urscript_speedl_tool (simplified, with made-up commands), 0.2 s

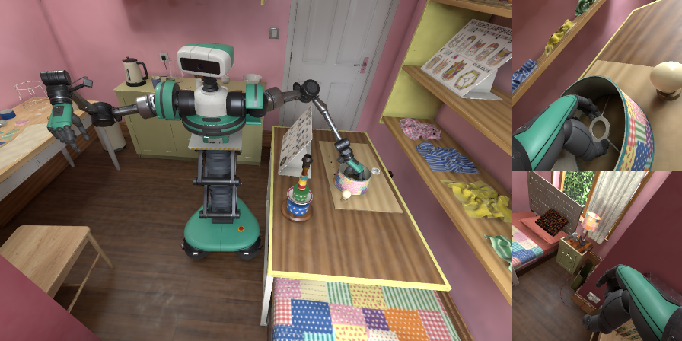R -597 496 718, 17 99 1, 12 -1 -99, 39, tips 15 10 125, 15 83 126, 6 44 74, -10 40 66, -21 39 59. L 562 889 998, 0 100 0, -89 0 46, 42, tips 15 -18 124, 23 -75 125, 6 -76 125, -10 -41 61, -21 -40 56. Base. Camera 1705, 2 64 77, 100 -3 0

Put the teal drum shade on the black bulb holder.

right: speedl(in_tool([0.000, 0.000, 0.000, 0.00, 0.00, 0.00]), a=5)
right: rq_move(152)
right: set_thumb([0.000, 0.000, 0.000])
right: set_index([0.000, 0.000, 0.000])
right: set_middle([0.000, 0.000, 0.000])
right: set_ring([0.000, 0.000, 0.000])
right: set_little([0.000, 0.000, 0.000])
left: speedl(in_tool([0.000, 0.000, 0.000, 0.00, 0.00, 0.00]), a=5)
left: rq_move(182)
left: set_thumb([0.000, 0.000, 0.000])
left: set_index([0.000, 0.000, 0.000])
left: set_middle([0.000, 0.000, 0.000])
left: set_ring([0.000, 0.000, -0.007])
left: set_little([-0.002, 0.001, -0.008])
set_base([0.000, 0.000, 0.00])
